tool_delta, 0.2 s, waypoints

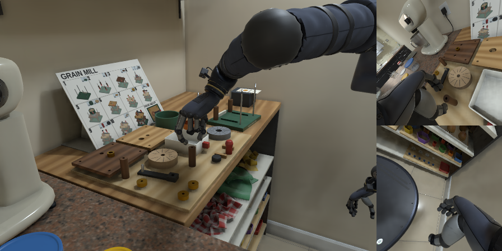R 780 820 1004, 24 93 -28, -60 37 70, 60, tips 15 9 125, 21 84 126, 4 85 125, -12 85 122, -28 87 109. L 7 305 712, -5 100 -2, 86 5 51, 36, tips 15 -21 124, 24 -72 125, 7 -72 125, -10 -41 66, -22 -39 60. Camera 1308, 0 35 94, 100 1 0

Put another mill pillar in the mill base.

R500500501500500499499t500500500i500499500m500499500r500500500l500500500 L500501506500500500499t500499500r500500500l500500500
